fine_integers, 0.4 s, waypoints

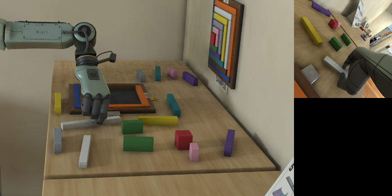R 388 132 3, -5 -11 -99, 89 -46 1, 5, tips 22 37 129, 24 70 131, 8 52 83, -13 48 74. Base. Camera 1295 -821 542, -57 75 -33, 79 61 5
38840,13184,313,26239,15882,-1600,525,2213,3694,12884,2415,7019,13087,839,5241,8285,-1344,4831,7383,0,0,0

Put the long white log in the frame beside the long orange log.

38785,13580,1588,26237,15878,-1603,0,2316,4475,12574,2522,6314,12763,840,5241,7711,-1345,4943,7038,39,-3,1
